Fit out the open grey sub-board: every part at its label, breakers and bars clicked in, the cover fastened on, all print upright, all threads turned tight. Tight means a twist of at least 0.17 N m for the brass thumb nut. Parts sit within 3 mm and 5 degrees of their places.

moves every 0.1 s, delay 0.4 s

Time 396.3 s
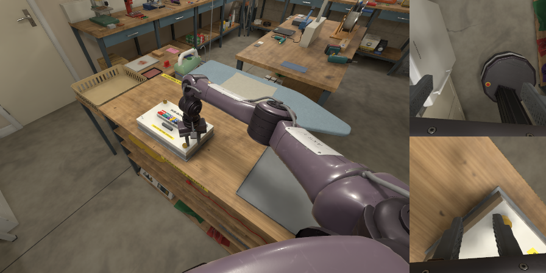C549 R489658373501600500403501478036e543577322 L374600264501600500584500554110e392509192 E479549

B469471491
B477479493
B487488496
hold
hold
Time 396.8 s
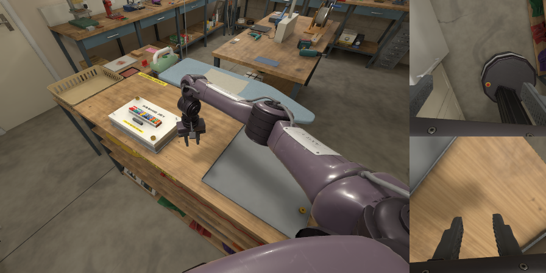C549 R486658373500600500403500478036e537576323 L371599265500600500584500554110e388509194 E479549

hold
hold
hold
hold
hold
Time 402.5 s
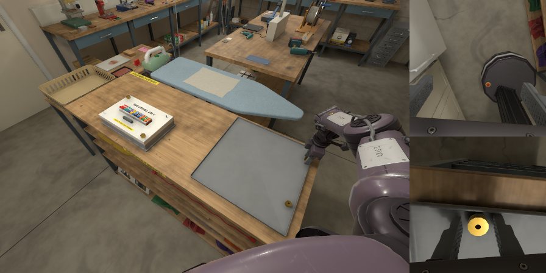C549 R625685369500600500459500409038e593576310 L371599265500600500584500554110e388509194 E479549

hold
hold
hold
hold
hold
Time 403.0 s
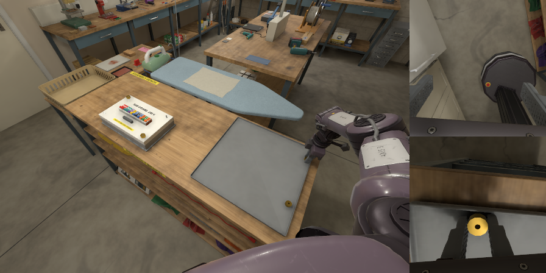C549 R625685369500600500459500409023e594575309 L371599265500600500584500554110e388509194 E479549

R499483498
R499466498
R500453498
R499448498e518469491
R499453497499500500500e512475494
R499464498e505483495
R499480499
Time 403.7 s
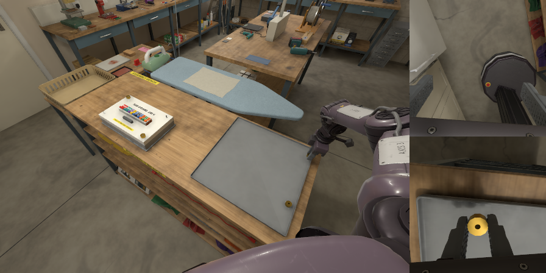C549 R625675369500600501459501409023e599569307 L371599265500600500584500554110e388509194 E479549

R500493499
hold
hold
hold
hold
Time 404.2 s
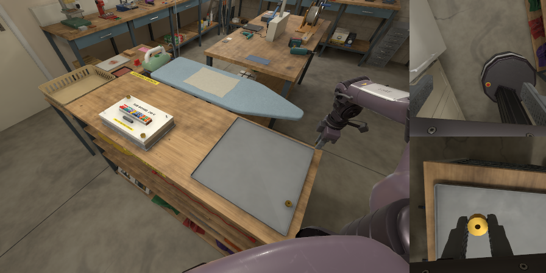C549 R625656369500600500459500409023e606557303 L371599265500600500584500554110e388509194 E479549

B501501500
B505504500
B511508501
B516512502
B521516503
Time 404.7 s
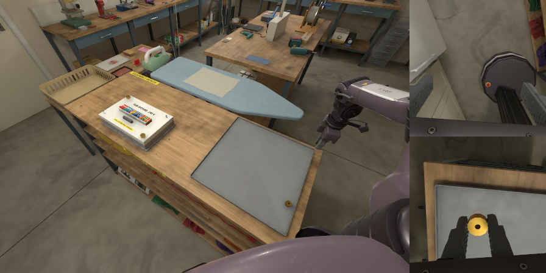C549 R625656369500600500459500409023e606557302 L371599265500600500584500554110e388509194 E479549

B527520503
B532524503
B536527503
B539530504
B542532505
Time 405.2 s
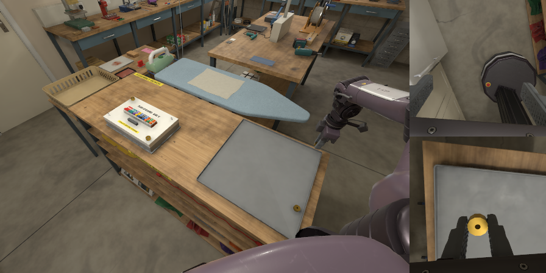C549 R624657369500600500459500409023e606557302 L371599265500600500584500554110e388509194 E479549

B545534505
B549537505
B551539505
B552539505
B552539506
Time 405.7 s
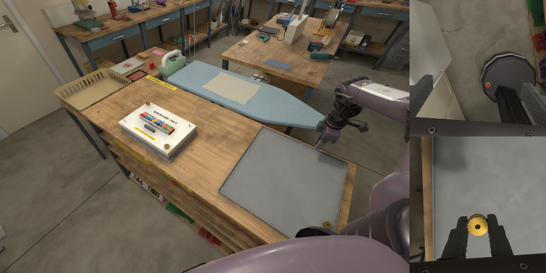C549 R624657369500600500459500409023e608557301 L371599265500600500584500554110e390509193 E479549

B553540506
B552540505
B551539505
B550539505
B549537505
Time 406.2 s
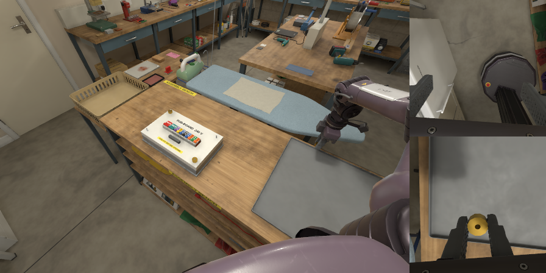C549 R625657369500600500459500409023e609557300 L371599265500600500584500554110e391509192 E479549

B546535505
B543532505
B539529504
B535527503
B531524503
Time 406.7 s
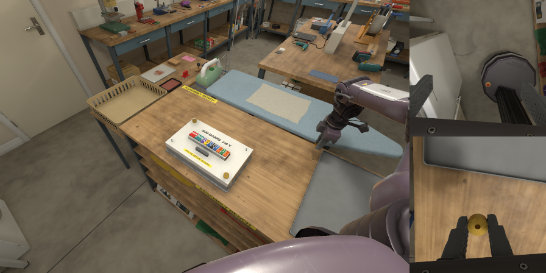C549 R625656369500600500459500409023e607557302 L372599265500600500584500554110e389509194 E479549

B527520503
B522516503
B516512502
B510508501
B505504500
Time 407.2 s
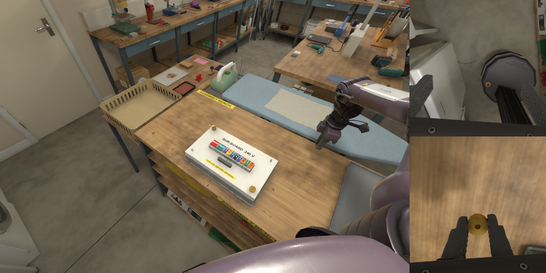C549 R625656368500600500459500409023e609557300 L372599265500600500584500554110e390509192 E479549

hold
hold
hold
hold
hold
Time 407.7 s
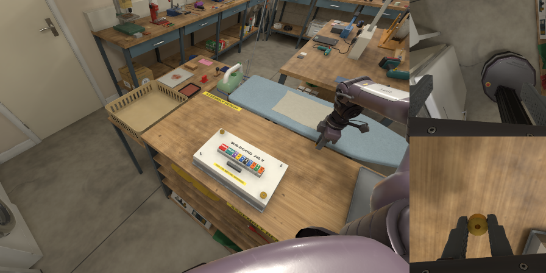C549 R625656368500600500459500409023e607557301 L372599265500600500584500554110e389509193 E479549

hold
hold
hold
hold
R497497498500497500500
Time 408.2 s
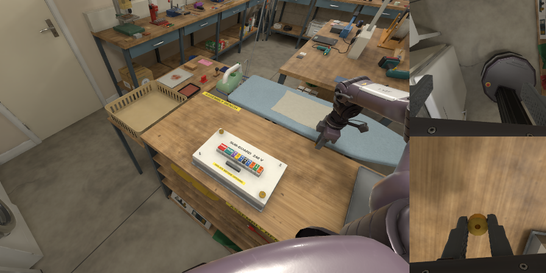C549 R625657369500600500459500409023e606557302 L371599265500600500584500554110e388509194 E479549

R486490499500481500500
R473482498500464500500
R460484497500457500500
R453490496500456500500
R449495497500456500500
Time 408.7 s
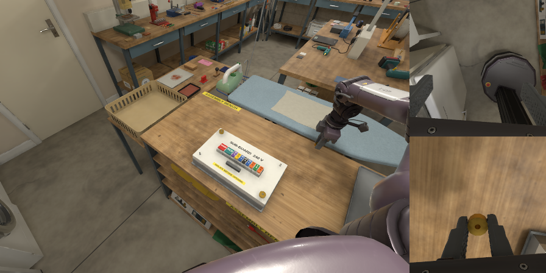C549 R624656369500600500465500406023e606557302 L371599265500600500584500554110e388509194 E479549

R448497497500455500500
R449499497500456500500e490493510
R449499498500456501500e488491513
R449498498499456501500
R449499497499456500500
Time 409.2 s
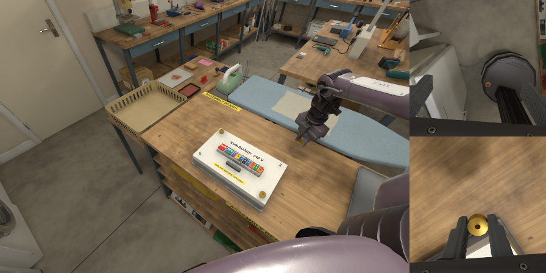C549 R600650368501600500545500411023e609553300 L371599265500600500584500554110e388509194 E479549

R449499497500456500500e482501517
R449499497500456501500e480499517
R450499497500456501500
R450499498500456500500
R450499497500456500500
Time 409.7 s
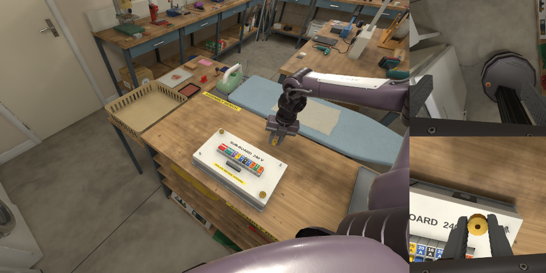C549 R572650368501600499597499476023e602549307 L371599265500600500584500554110e388509194 E479549

R449499497500456501500
R450499497500456501500
R450499498500456501500
R450499498500456500500e462499514
R450499498501456500500
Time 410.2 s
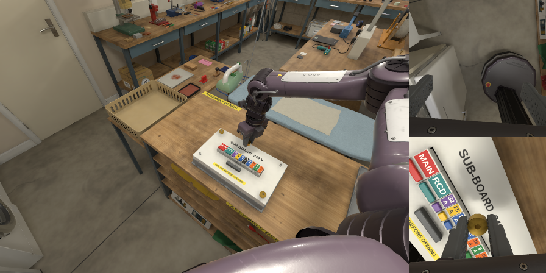C549 R544650367501600500582500558023e589547316 L371599265500600500584500554110e389509194 E479549

R450501497500456501500
R451504497500456501500
R455509498500456500500e457508506
R462513499501457500500e460512503
R477516498500462501500
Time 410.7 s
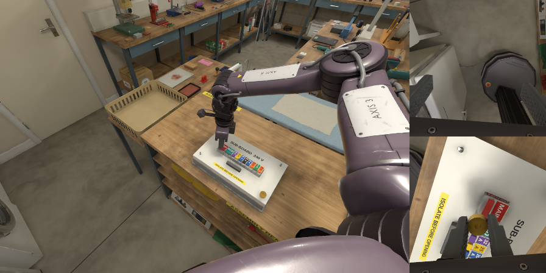C549 R515650366500600500510500599023e569546324 L372599265500600500584500554110e389509194 E479549

R491516498500470501500
R499509500501483501500
hold
R502499499500500500500
hold
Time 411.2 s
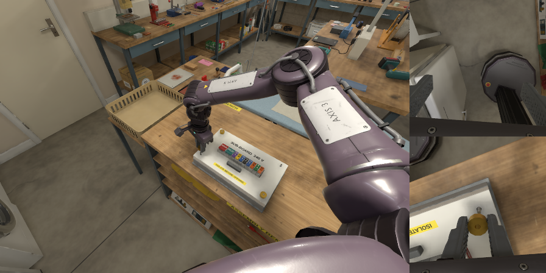C549 R496658365500600500437500578023e549549327 L372600265500600500584500554110e389509194 E479549

hold
R501504500
R502509500
R503509499
R503506499500500500500
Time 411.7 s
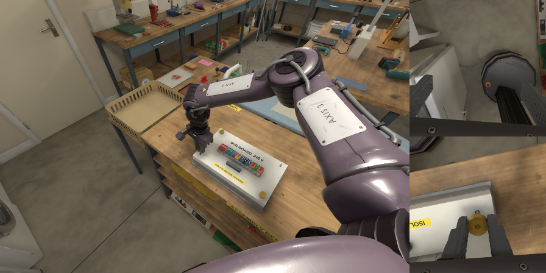C549 R495659366500600500430500571023e547550327 L372600265500600500584500554110e389509194 E479549

R502504500
R501504499
hold
R501502499
hold
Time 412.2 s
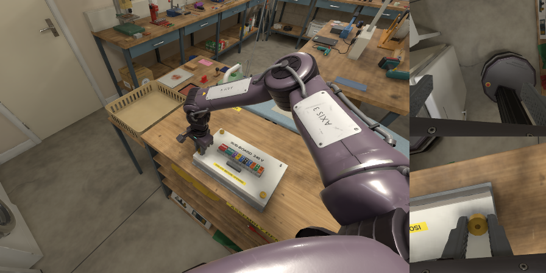C549 R495663366500600500430500572023e545552327 L372600265500600500584500554110e389509193 E479549

hold
R501502499500500500500
R501505499
R501506499
R501504499500504500500
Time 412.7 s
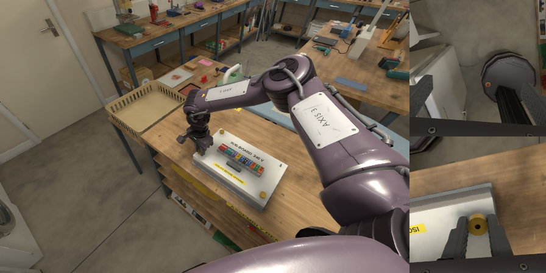C549 R495664366500600500430500572023e545553327 L372600265500600500584500554110e389509194 E479549

R501501499500524500500
R501500499500546500500
R501500499500556500500
R501500499501557500500
R501500499501557500500
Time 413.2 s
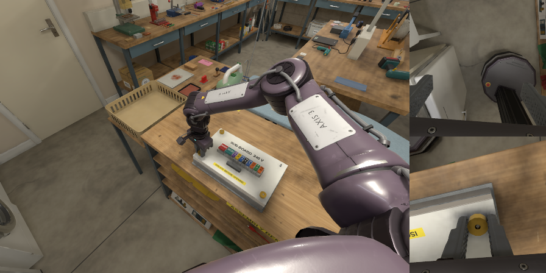C549 R495667366501600500442501581023e545556327 L372600265500600500584500554110e389509194 E479549

R501500499500557500500
R501500499501557501500
R501500499501558500500
R501500499500557500500
R501500499501557500500
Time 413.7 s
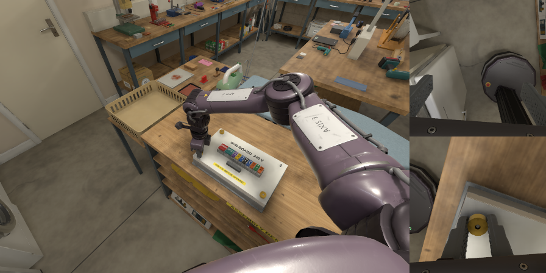C549 R495667366501600500535500594023e548562326 L372600265500600500584500554110e389509194 E479549

R501500499501557500500
R501500499500557500500
R501500499500557500500
R501500499501557500500
R500500499500557500500e497507498
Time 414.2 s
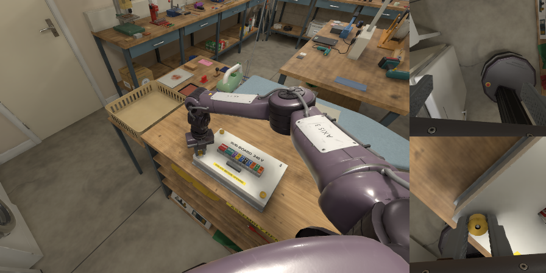C549 R495667366500600500600500501023e551571325 L372600265500600500584500554110e389509194 E479549

R500500499500557500500
R500500499500557500500
R500500499500557500500e495503499
R500499499500557500500e495497501
R500499499500557500500
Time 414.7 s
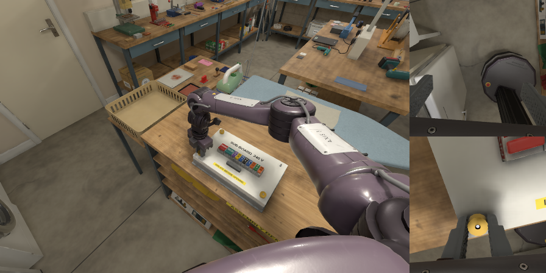C549 R495667366500600500546500411023e552576324 L372599265500600500584500554110e389509194 E479549

R501499499500556500500e495499501
R501499499500557500500
R501499499500557500500e495499501
R501499499500553500500
R501499499500533500500e495499501
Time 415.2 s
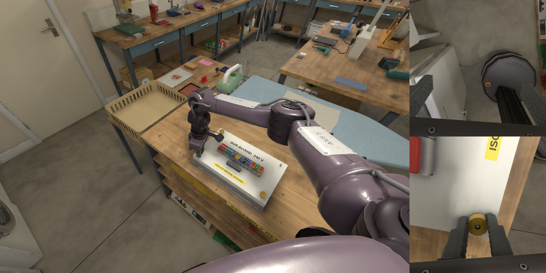C549 R495667366500600500452500412023e552577324 L372599265500600500584500554110e389509194 E479549

hold
hold
hold
R501499499500500500511
hold
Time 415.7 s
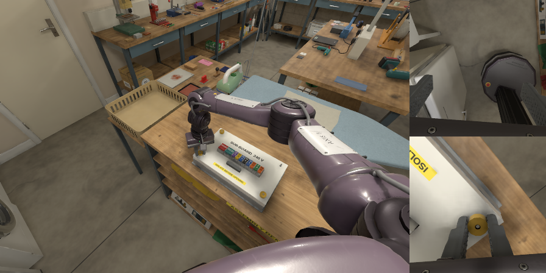C549 R495667366500600499403500477023e552576324 L372599265500600500584500554110e389509194 E479549

hold
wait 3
R501500499500488500500
R501500499500465500500
R502499499500449500500
R502499499500445500500
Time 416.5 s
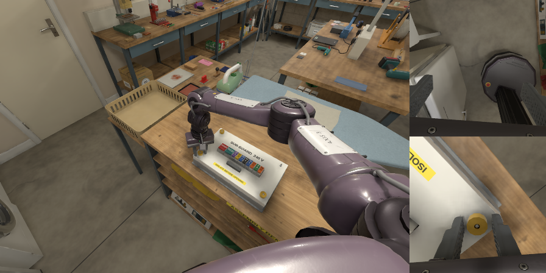C549 R495666366500600499403500477034e552576324 L372599265500600500584500554110e389509194 E479549

R502499499500444500500
R501499499500444500500e495487502
R501499499500444501500
R502499499500444500500
R502500499500445500500
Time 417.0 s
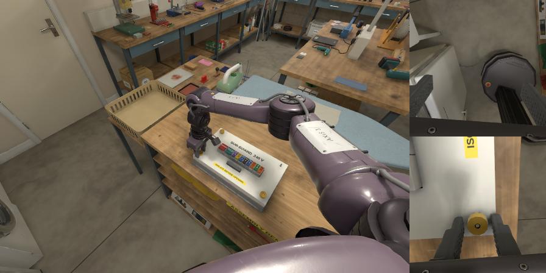C549 R495667366501600500457500410034e551572325 L372599265500600500584500554110e389509194 E479549

R501499499499445500500
R502499499500444500500e492487502
R501499499500444501500
R501499499500444501500
R501499499500445500500
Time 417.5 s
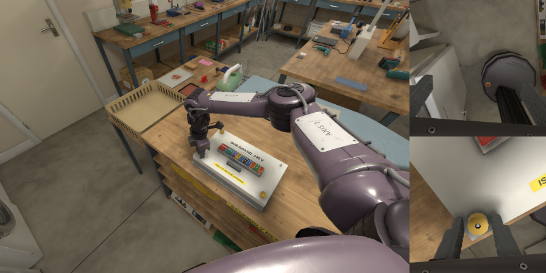C549 R495667366501600500549499413034e550567326 L372599265500600500584500554110e389509194 E479549

R501499499500445500500
R502499499500444500500
R502499499500444500500e493493500
R501499499499444500500e494500500
R502500499499444500500e497503500 Le499499504
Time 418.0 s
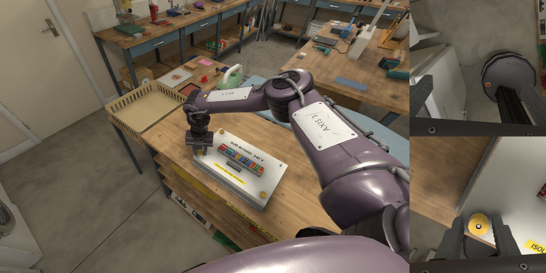C549 R495667366501600500600499502034e547560327 L372599265500600500584500554110e389509194 E479549

R502499500500444501500e498502501
R502499500500445501500e498501500
R502501498500445500500e496503501
R501499499500457500481e497504500
R501499499500479500500
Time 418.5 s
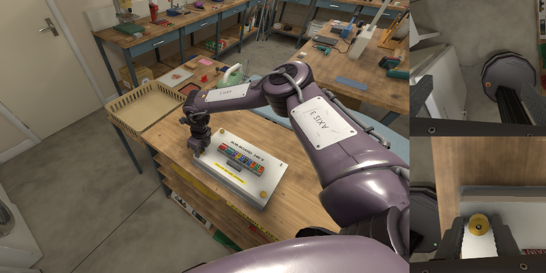C549 R495666366501600500546500589034e546557327 L372599265500600500584500554110e389509193 E479549

hold
hold
hold
hold
R501499499500513500500
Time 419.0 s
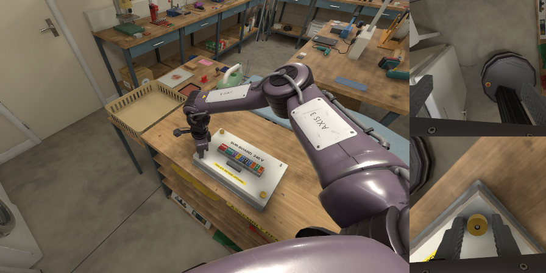C549 R495667366501600500477500597034e546557327 L372599265500600500584500554110e389509194 E479549

R501499499500535500500
R501499499500550500500
R501499499500555500500
R501499499501556500500
R501499499501556500500
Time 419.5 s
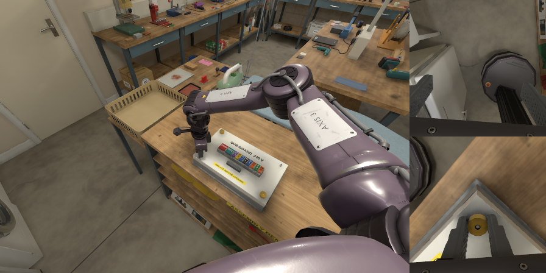C549 R495667366501600500492500600023e546558327 L372599265500600500584500554110e389509194 E479549

R501499499501556500500
R501499499501556500500
R501499499501555500500
R501499498501555500500
R501499498500555500500
